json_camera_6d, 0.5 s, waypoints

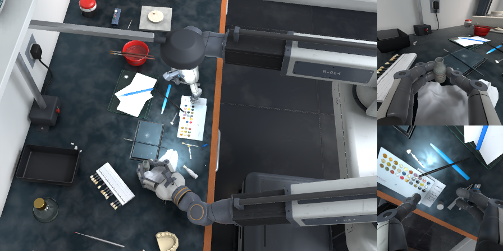R -9 -122 1335, -6 47 88, -50 -78 38, 67, tips 0 -47 145, 12 37 138, -12 37 139. L -129 126 1232, -68 -48 55, 72 -57 39, 17, tips 0 17 145, 12 -17 146, -12 -17 146. Camera 1180, 6 -47 -88
{"right": {"position": [-0.009, -0.122, 1.335], "rotation": [-0.863, 0.420, -0.279, -0.502, -0.776, 0.382], "gripper": 0.067, "thumb": [0.000, -0.047, 0.145], "index": [0.012, 0.037, 0.138], "middle": [-0.012, 0.037, 0.139]}, "left": {"position": [-0.129, 0.126, 1.232], "rotation": [-0.122, -0.667, -0.735, 0.724, -0.567, 0.394], "gripper": 0.017, "thumb": [0.000, 0.017, 0.145], "index": [0.012, -0.017, 0.146], "middle": [-0.012, -0.017, 0.146]}}

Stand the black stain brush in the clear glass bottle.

{"right": {"position": [-0.038, -0.101, 1.344], "rotation": [-0.954, -0.286, 0.095, 0.296, -0.836, 0.461], "gripper": 0.054, "thumb": [0.000, -0.039, 0.139], "index": [0.012, 0.036, 0.136], "middle": [-0.012, 0.036, 0.136]}, "left": {"position": [-0.129, 0.126, 1.232], "rotation": [-0.122, -0.667, -0.735, 0.724, -0.567, 0.394], "gripper": 0.001, "thumb": [0.000, -0.007, 0.133], "index": [0.012, 0.002, 0.139], "middle": [-0.012, 0.001, 0.139]}}
